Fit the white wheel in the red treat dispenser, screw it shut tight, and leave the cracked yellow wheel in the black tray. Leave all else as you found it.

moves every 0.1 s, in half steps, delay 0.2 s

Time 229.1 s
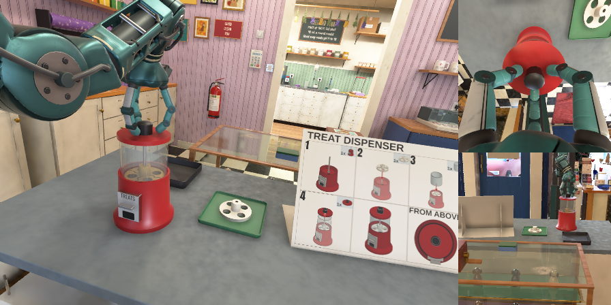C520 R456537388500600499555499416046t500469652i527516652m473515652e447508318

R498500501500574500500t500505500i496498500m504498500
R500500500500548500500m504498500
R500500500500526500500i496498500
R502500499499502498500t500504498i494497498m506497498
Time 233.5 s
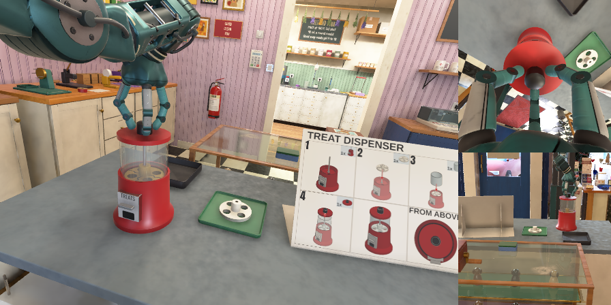C520 R456537388500600500599500490044t500469652i526515652m473515652e452491325

R500502500500548500500
R500502500499574498500i501500500
R500500500499594498500m500500501
R497500499500602500500
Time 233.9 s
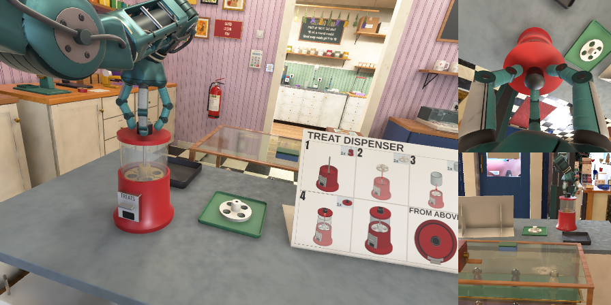C520 R456537389500600500595500467047t500468653i527516652m472516652e451495324

R497500499501604502500t500505499i497498500m503498500
R499500498500604500500t500506500m505497500
R499498498500598500500
R497500499502578499500t500505500i496498500m504498500
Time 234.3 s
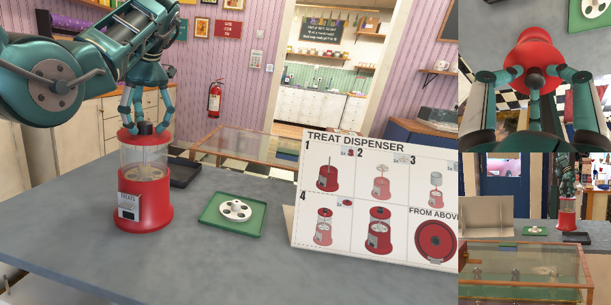C520 R456537389500600500550500413044t500470652i527515652m473515653e447508318

R498500501502554499500m504498500
R500500500499530498500i496498501
R502500499497506499500t500502499i499499499m502499499
R502500499500480500500t500507497i493496496m508496496
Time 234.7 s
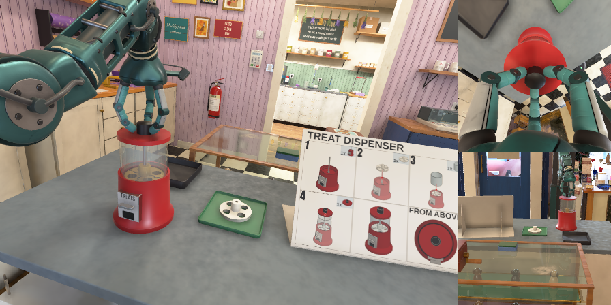C520 R455537389500600500501500400033t500475653i523513652m479512653e442513316

R500500500500454500500t500512495i487493493m514492493
R501500497500424500500t500513495i485491493m516491492
R502500499500404500500t500515493i483490491m518489490
R502498499500396500500i483490492
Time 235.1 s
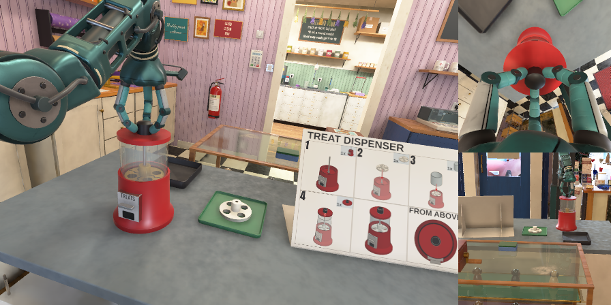C520 R455537389500600500521500402030t500477652i521512651m480511651e443512316

R502498499500394500500t500514494m517490491
R502498499498394501500
R502498499499402503500t500509497i490494496m511494495
R500498500499418503500t500502499i498499499m502499499
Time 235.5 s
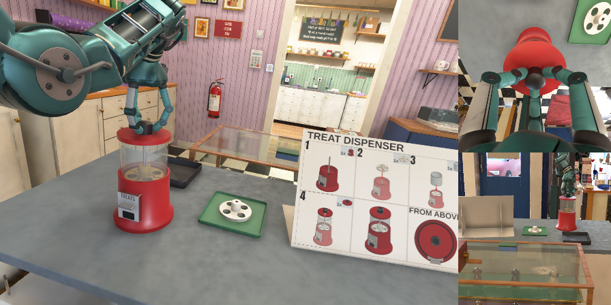C520 R455537389501600500581499441029t500477651i520512651m480511651e448505319

R500498500501448502500t500499500i501500500m499500500
R500500500500494500500t500499500i501501500m499501500
R500500500500538500500t500498500i502501500m499501500
R500500500500574500500t500498500i502501500m498501500
